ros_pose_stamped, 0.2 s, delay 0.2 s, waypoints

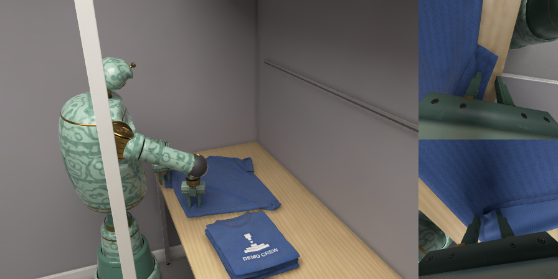R 367 -15 19, 0 0 -100, 94 -34 0, 36. L 280 267 15, -1 0 -100, -100 8 1, 31. Base. Camera -16 -1559 1072, 27 87 -41, 95 -31 -4
right_pose: {position: {x: 0.3666, y: -0.0151, z: 0.0189}, orientation: {x: -0.819, y: -0.573, z: 0.000, w: 0.001}}
right_gripper: {position: 0.0362}
left_pose: {position: {x: 0.2798, y: 0.2671, z: 0.0150}, orientation: {x: 0.677, y: -0.736, z: -0.001, w: 0.004}}
left_gripper: {position: 0.0310}
base: {forward: 0.0000, left: 0.0000, turn_left: 0.000}

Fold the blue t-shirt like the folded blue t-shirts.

right_pose: {position: {x: 0.3670, y: -0.0149, z: 0.0173}, orientation: {x: -0.818, y: -0.575, z: 0.001, w: -0.001}}
left_pose: {position: {x: 0.2802, y: 0.2669, z: 0.0120}, orientation: {x: 0.682, y: -0.732, z: 0.000, w: 0.003}}
base: {forward: 0.0000, left: -0.0002, turn_left: 0.000}
